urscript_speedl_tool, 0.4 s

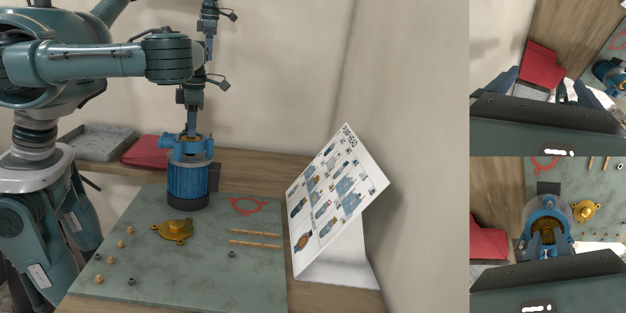R -95 318 949, 0 100 -1, 20 -1 -98, 26. L -83 156 1340, 0 100 0, 10 0 -100, 110. Base. Camera 553, 3 38 93, 100 -8 0

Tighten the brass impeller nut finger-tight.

speedl(in_tool([0.000, 0.001, -0.001, 0.00, 0.01, -1.77]), a=5) # right
rq_move(232) # right
speedl(in_tool([0.000, 0.000, 0.000, 0.00, 0.00, 0.00]), a=5) # left
rq_move(0) # left
set_base([0.000, 0.000, 0.000])
